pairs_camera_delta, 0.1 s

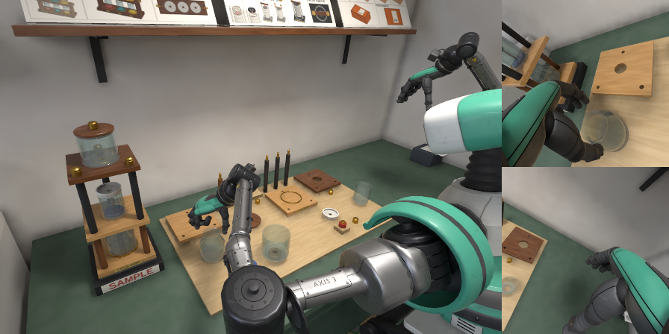R 567 -220 984, -2 89 46, -37 -43 82, 96, tips 15 -12 123, 21 106 124, 4 106 125, -13 107 122, -28 104 102. L -116 175 829, -3 88 47, 95 18 -27, 68, tips 15 -6 124, 24 -88 126, 6 -88 125, -10 -40 66, -21 -39 60. Base. Camera 660, 2 -89 -46

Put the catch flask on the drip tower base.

R: position x=+0 y=+0 z=+0 thumb thumb_x=+0 thumb_y=+0 thumb_z=+0 | L: position x=+0 y=+14 z=+5 grip=+1 thumb thumb_x=+0 thumb_y=+0 thumb_z=+0 index index_x=+0 index_y=+1 index_z=+0 middle middle_x=+0 middle_y=+0 middle_z=+0 ring ring_x=+0 ring_y=+0 ring_z=+0 little little_x=+0 little_y=+0 little_z=+0 | base forward=+0 left=+0 turn_left=+0.0
